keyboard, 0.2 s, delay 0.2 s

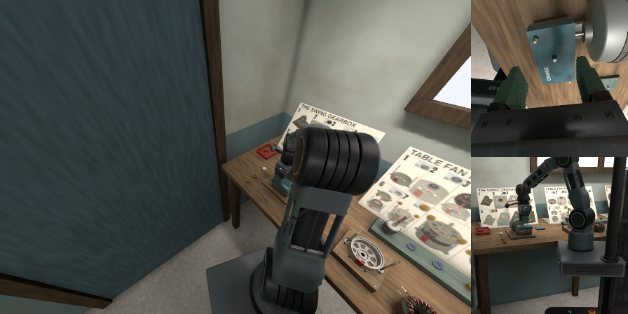R 217 541 457, 1 100 0, 79 0 61, 68. Base. Camera 650, 0 68 74, 100 0 0

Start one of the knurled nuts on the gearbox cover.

> a42 f8 w16 q3 x32
